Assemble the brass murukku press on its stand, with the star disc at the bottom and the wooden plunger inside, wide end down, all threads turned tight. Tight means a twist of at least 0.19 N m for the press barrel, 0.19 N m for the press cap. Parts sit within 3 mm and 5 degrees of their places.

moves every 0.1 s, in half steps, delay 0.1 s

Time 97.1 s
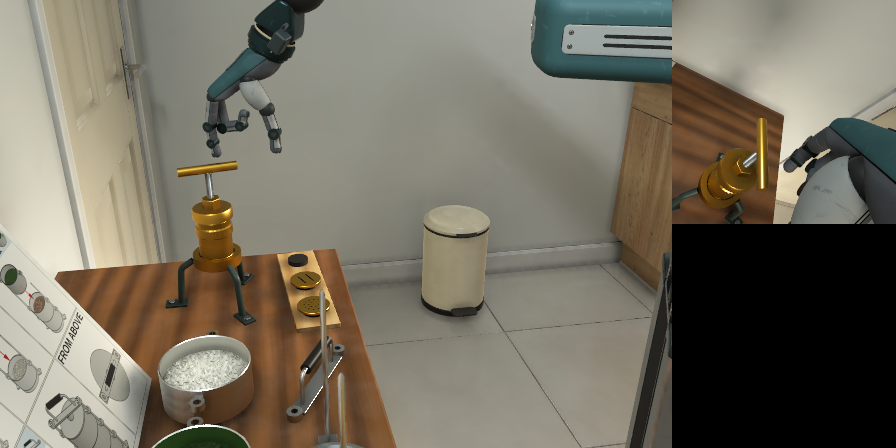C523 R468569473511599494404512526053t515500624i515593625m506543574e523431465

R526524477500496500500
R528508465500492500500
R517500454500490500500
R500500450500488500500
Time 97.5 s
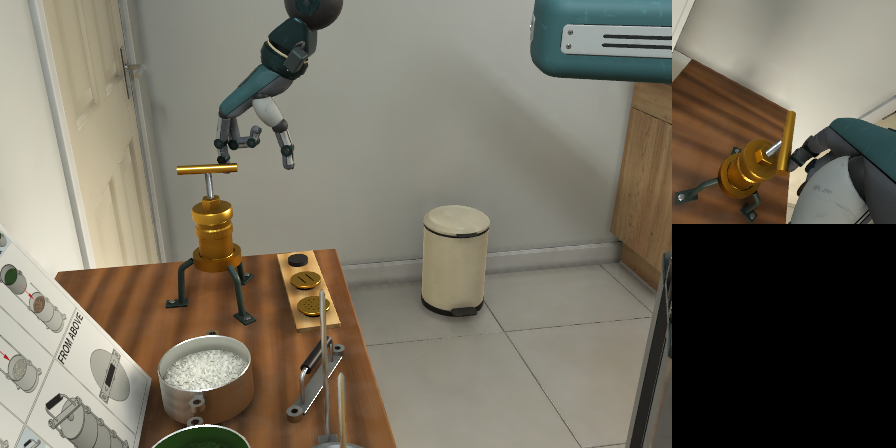C523 R472571468511599495403512522054t515500624i514595625m506543574e521431463

R478502452500488500500i501498500
R461502462500490500500
R450500482
R447500498i501501500
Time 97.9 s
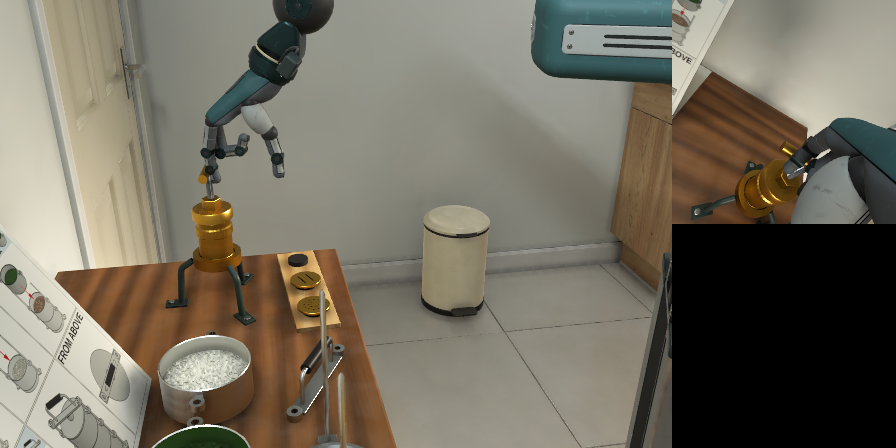C523 R465571461512599496402512515052t515500624i515591625m506543574e519433459

R452500518500504500500i501503500
R462500533500506500500i501503500
R479500547500510500500i500504500
R500500552500512500500
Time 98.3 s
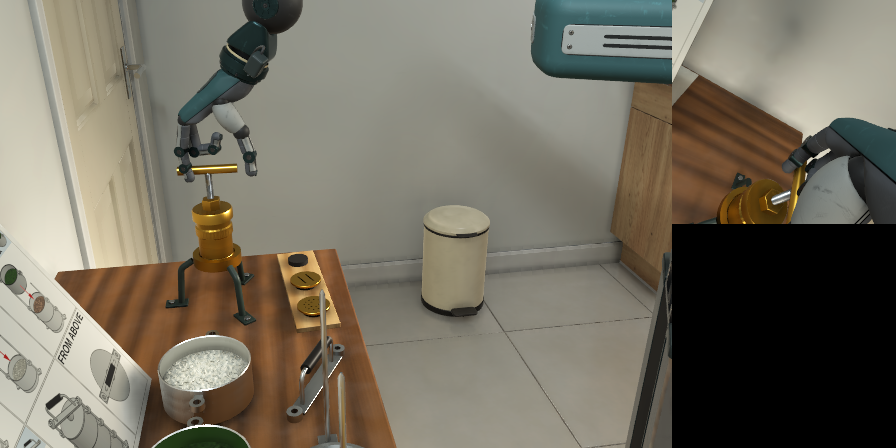C523 R457571467512599495403513520053t515500624i516593626m506543574e518436461

R522500548500512502500i499503499
R539500538500510502500
R549500521500506500500
R553500504
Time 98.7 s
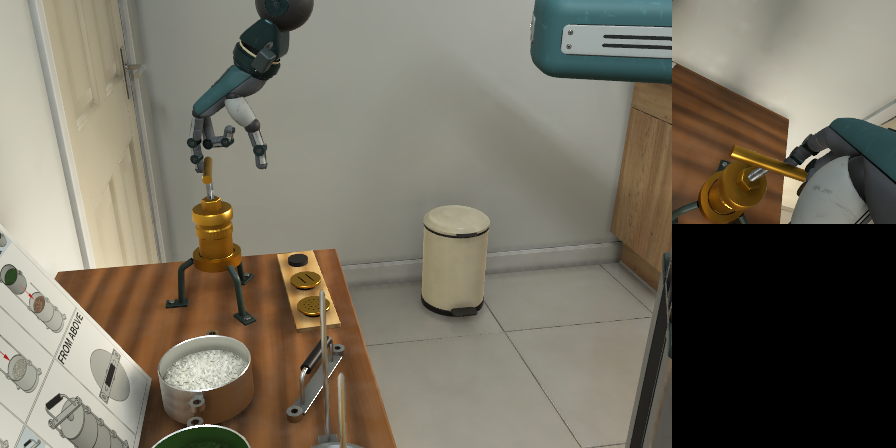C523 R464571473511599494404512526055t515500624i516597625m506543574e520434465

R551502484500498500500i498497500
R541502469500494500500
R523502455500490498500i499495501
R504500449500488498500
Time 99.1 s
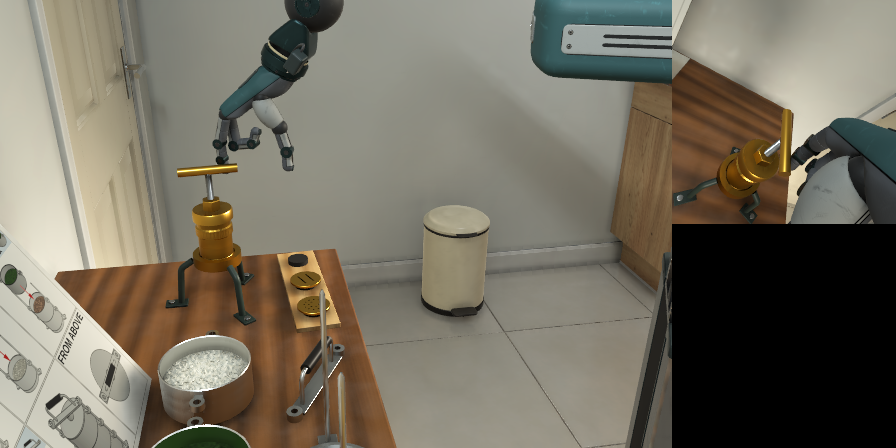C523 R472571467511599495403512521054t515500624i513595625m506543574e521432463

R482500452500488500500i501495501
R463500462500490500500i502497501
R451500477
R447500494i502501501
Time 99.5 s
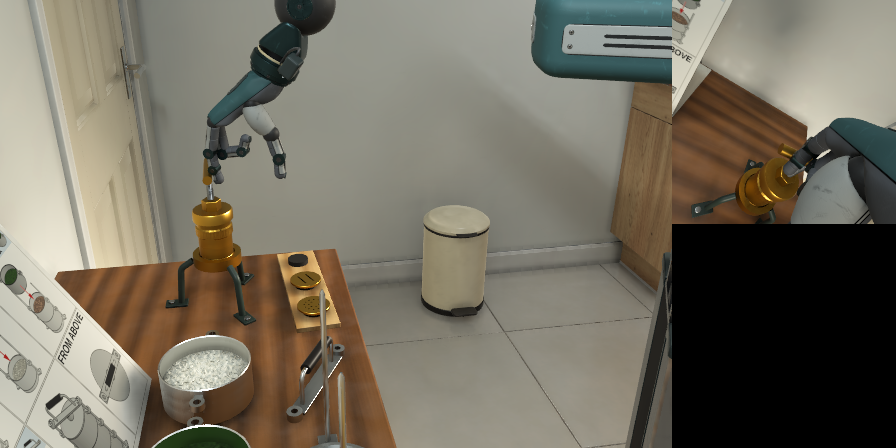C523 R466571461512599495402512516051t515500624i515589626m506543574e519433459

R451500514500502500500i501503500
R459500529500506500500i501504500
R477502543500508500500i500505499
R494500551500510502500i500505499
